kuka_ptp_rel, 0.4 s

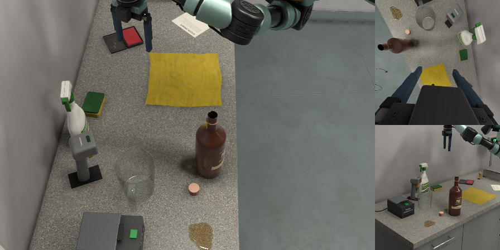R joints 6 114 78 78 68 106 90, 357 -344 430, 0 0 -100, 0 -100 0, 80. Torso joints 743. Camera 1073 179 1217, -54 -27 -80, -45 89 0

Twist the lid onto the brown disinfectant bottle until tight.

PTP_REL {A1 -2.48, A2 -0.85, A3 0.23, A4 2.80, A5 0.14, A6 -1.38, A7 -2.89}
GRIP(56.0)
